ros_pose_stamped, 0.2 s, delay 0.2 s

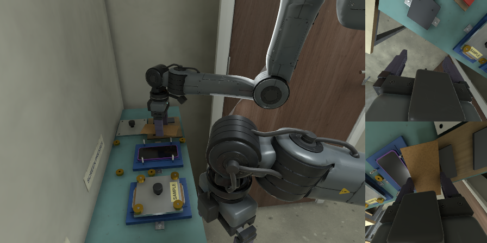R 317 -507 73, 2 5 -100, -59 -81 -5, 69. L 390 -41 129, 0 0 -100, 0 -100 0, 94. Base. Camera 557 123 517, -40 -75 -53, -88 47 -1
right_pose: {position: {x: 0.3168, y: -0.5071, z: 0.0730}, orientation: {x: -0.950, y: 0.310, z: -0.001, w: 0.025}}
right_gripper: {position: 0.0689}
left_pose: {position: {x: 0.3898, y: -0.0413, z: 0.1289}, orientation: {x: -1.000, y: 0.000, z: 0.000, w: 0.001}}
left_gripper: {position: 0.0940}
base: {forward: 0.0000, left: 0.0000, turn_left: 0.000}

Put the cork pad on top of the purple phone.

right_pose: {position: {x: 0.3550, y: -0.4401, z: 0.0690}, orientation: {x: -0.979, y: 0.202, z: -0.002, w: 0.004}}
right_gripper: {position: 0.0624}
left_pose: {position: {x: 0.3900, y: -0.0416, z: 0.1292}, orientation: {x: -1.000, y: 0.000, z: 0.000, w: 0.000}}
base: {forward: -0.0001, left: -0.0001, turn_left: 0.000}
